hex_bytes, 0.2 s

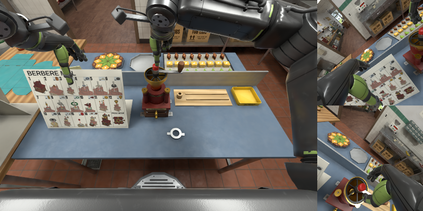R -5 285 423, 0 100 0, -1 0 100, 41, tips 15 19 124, 24 75 125, 6 75 125, -10 40 66, -21 39 60. L -273 275 347, 0 100 0, 0 0 -100, 96, tips 15 12 123, 21 -106 124, 4 -106 125, -13 -107 122, -28 -104 102. Base. Head 0 54. Camera 617, 0 81 58, 100 0 0

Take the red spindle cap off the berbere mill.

82180390D800800800A6B80180C8008007E48008007E58008008008008008008008027FC7FE800800800000800800800800800800800800800800800800800800800800800800800800
